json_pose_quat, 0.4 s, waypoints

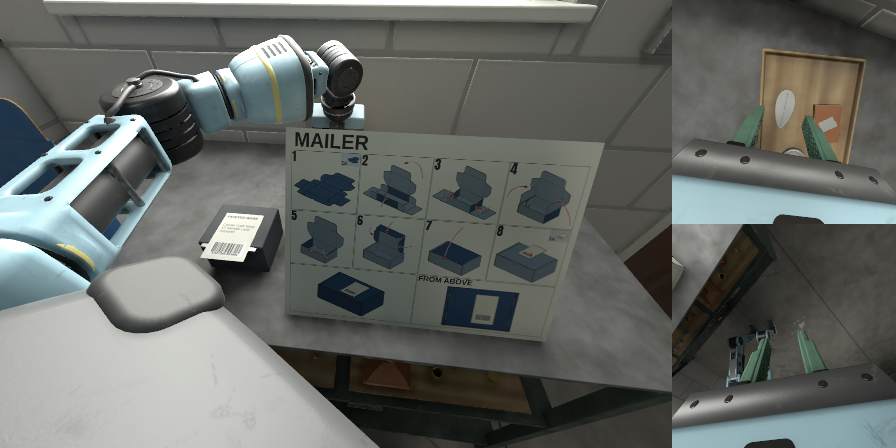R 365 -337 214, 0 1 -100, 0 -100 -1, 38. L 669 409 97, 25 18 -95, 56 -83 -1, 54. Base. Head 37 44. Camera 189 50 426, 57 43 -70, 61 -80 0
{"right": {"position": [0.365, -0.337, 0.214], "rotation": [0.003, -1.000, -0.001, 0.001], "gripper": 0.038}, "left": {"position": [0.669, 0.409, 0.097], "rotation": [0.051, -0.945, -0.288, -0.149], "gripper": 0.054}, "base": [0.000, 0.000, 0.000], "head": [0.651, 0.774]}

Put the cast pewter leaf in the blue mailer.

{"left": {"position": [0.679, 0.412, 0.024]}}
